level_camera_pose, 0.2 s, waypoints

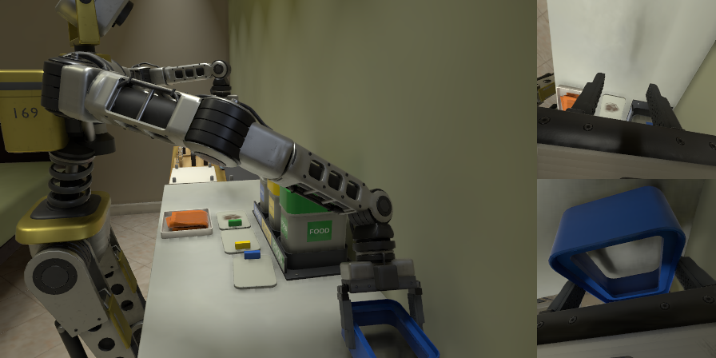R 187 413 525, 6 89 -46, 99 0 14, 104. L -164 205 1377, 0 100 0, 98 0 22, 58. Base. Camera 457, 0 27 96, 100 0 0
R547603381506589454599500514104 L459551594500600500598500522058 B500500500

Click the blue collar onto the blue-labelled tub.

R546595387511589455597500524094
